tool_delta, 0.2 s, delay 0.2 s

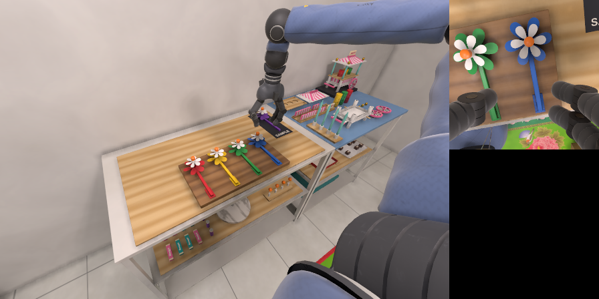R 179 448 696, 0 100 1, 96 -1 27, 59, tips 0 -42 177, 15 40 178, -15 40 178. Base. Head -28 41. Camera 659, 0 66 75, 100 0 0

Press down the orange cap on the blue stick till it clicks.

R448479457500498500501t500499500i500500500m500500500 B500500500
